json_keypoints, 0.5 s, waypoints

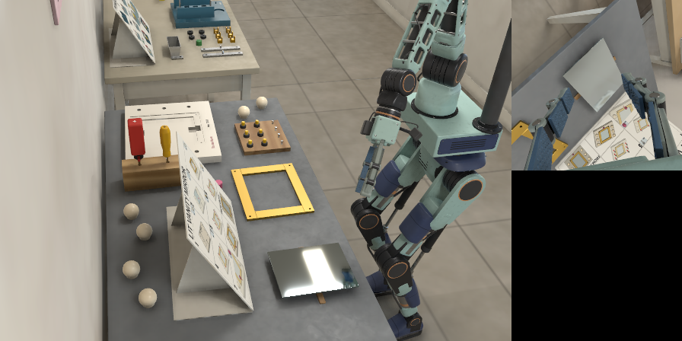R 428 392 211, 37 45 -81, 23 80 55, 77. Base. Camera 977 1452 1109, -19 -78 -59, -98 22 3
{"arm": {"points": [382.7, 337.9, 308.1, 416.6, 353.0, 184.2, 438.5, 430.6, 237.2]}, "base": [0.0, 0.0, 0.000]}

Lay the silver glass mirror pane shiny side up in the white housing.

{"arm": {"points": [372.0, 364.3, 247.8, 421.3, 382.6, 129.7, 466.5, 435.9, 196.2]}, "base": [0.2, -0.1, 0.000]}
